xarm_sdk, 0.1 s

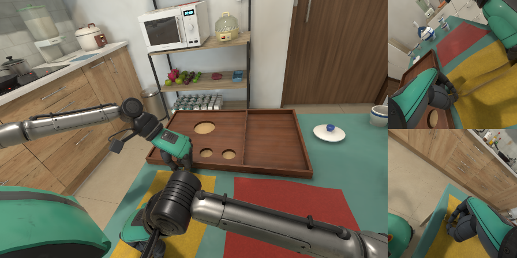R 210 279 12, -4 -3 -100, -31 95 -2, 0, tips 16 33 121, 18 48 118, 7 44 69, -10 40 61, -21 40 55. L 397 350 29, -2 0 -100, -37 93 1, 0, tips 16 -38 123, 17 -52 124, 7 -45 63, -10 -43 56, -22 -42 51. Base. Head 39 24. Camera 193 58 424, 57 58 -59, 61 -77 -17
right.set_servo_cartesian([210.3, 279.3, 11.7, -179.1, -2.6, -161.7])
right.set_gripper_position(0)
right.move_thumb(16.0, 33.3, 121.1)
right.move_index(18.1, 48.1, 117.9)
right.move_middle(6.7, 43.5, 68.6)
right.move_ring(-9.8, 40.3, 61.1)
right.move_little(-20.5, 39.5, 55.0)
left.set_servo_cartesian([397.0, 349.7, 29.2, 179.4, -0.9, -158.3])
left.set_gripper_position(0)
left.move_thumb(15.9, -37.5, 123.1)
left.move_index(16.7, -52.1, 123.7)
left.move_middle(6.8, -45.2, 62.7)
left.move_ring(-10.0, -43.4, 55.8)
left.move_little(-21.8, -42.0, 50.7)
base.move(0.0, 0.0, 0.0)
head.move(39.3, 24.2)

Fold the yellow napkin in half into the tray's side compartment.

right.set_servo_cartesian([209.3, 280.2, 8.6, -179.2, -2.6, -161.7])
right.move_thumb(16.0, 34.4, 122.1)
right.move_index(17.1, 53.7, 122.6)
right.move_middle(6.7, 43.5, 65.6)
right.move_ring(-9.8, 40.4, 59.4)
right.move_little(-20.2, 39.6, 53.8)
left.set_servo_cartesian([396.8, 350.3, 28.9, 179.5, -0.9, -158.3])
left.move_thumb(17.0, -52.2, 117.6)
left.move_index(18.8, -39.4, 118.1)
left.move_middle(6.8, -45.2, 62.5)
left.move_ring(-10.3, -43.0, 56.1)
left.move_little(-21.1, -41.2, 51.3)
